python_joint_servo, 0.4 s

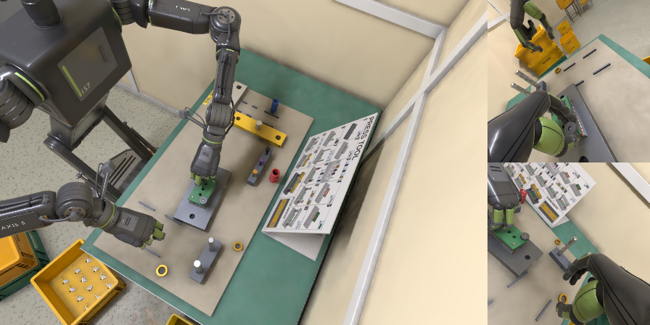R joints 107 77 -111 125 67 -54 41, 441 -286 166, -1 0 -100, 97 25 -1, 37, tips 15 20 125, 24 73 126, 6 72 125, -10 40 66, -21 39 60. L joints 86 23 -101 90 100 -43 -22, 460 -43 88, -1 0 -100, -11 99 1, 17, tips 16 -31 124, 24 -62 126, 6 -65 126, -10 -43 56, -22 -42 51. Torso joints 467. Base. Camera 719 -380 972, -16 44 -88, 89 46 7
right.servo_j([1.862, 1.341, -1.939, 2.173, 1.170, -0.944, 0.715])
right.gripper.move(0.037)
right.move_thumb(0.015, 0.020, 0.125)
right.move_index(0.024, 0.073, 0.126)
right.move_middle(0.006, 0.072, 0.125)
right.move_ring(-0.010, 0.040, 0.066)
right.move_little(-0.021, 0.039, 0.060)
left.servo_j([1.496, 0.395, -1.759, 1.576, 1.742, -0.745, -0.393])
left.gripper.move(0.017)
left.move_thumb(0.016, -0.031, 0.124)
left.move_index(0.024, -0.062, 0.126)
left.move_middle(0.006, -0.065, 0.126)
left.move_ring(-0.010, -0.043, 0.056)
left.move_little(-0.022, -0.042, 0.051)
torso.move(0.467)
base.move(0.000, 0.000, 0.000)

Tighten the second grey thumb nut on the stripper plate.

right.servo_j([1.861, 1.340, -1.939, 2.172, 1.170, -0.942, 0.714])
right.move_index(0.024, 0.074, 0.126)
right.move_middle(0.006, 0.073, 0.125)
left.servo_j([1.500, 0.396, -1.754, 1.576, 1.747, -0.749, -0.397])
left.gripper.move(0.025)
left.move_thumb(0.016, -0.026, 0.124)
left.move_index(0.024, -0.067, 0.126)
left.move_middle(0.006, -0.070, 0.126)
left.move_little(-0.021, -0.042, 0.051)
